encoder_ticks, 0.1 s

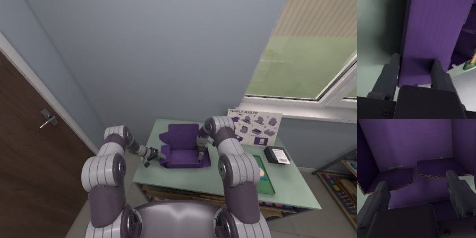R joints -4 50 25 77 0 27 -85, 502 -161 88, 1 0 -100, 100 -1 1, 86. L joints 12 48 43 72 69 47 -72, 458 115 83, 8 -68 -73, 1 -73 68, 48. Torso joints 764. Base. Camera 24 1 885, 73 -1 -69, -1 -100 0
2007,2619,2337,2921,2044,2358,1076,86,2179,2597,2533,2873,2834,2583,1234,48,764,0,0,2048

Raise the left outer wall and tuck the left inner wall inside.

2008,2629,2340,2916,2045,2353,1076,87,2098,2547,2517,2923,2796,2474,1330,48,763,0,0,2048
